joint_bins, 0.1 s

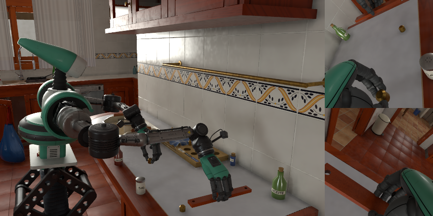R joints 70 82 -66 81 50 -84 93, 463 -652 87, 8 0 -100, -1 -100 0, 24, tips 17 31 123, 21 70 125, 5 70 124, -13 69 121, -27 68 109. L joints 86 -14 -86 83 56 -66 42, 351 -303 97, -1 -1 -100, -54 84 0, 12, tips 16 -36 123, 23 -64 125, 6 -61 124, -10 -43 56, -22 -42 51. Torso joints 263. Base. Camera -87 -1312 591, 43 87 -23, 90 -45 -1

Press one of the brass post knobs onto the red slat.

130 130 130 136 129 126 124 25 128 128 128 128 128 128 128 128 128 128 128 128 128 128 128 136 140 128 141 134 128 131 0 128 128 128 128 128 128 128 128 128 128 128 128 128 128 128 127 128 128 128
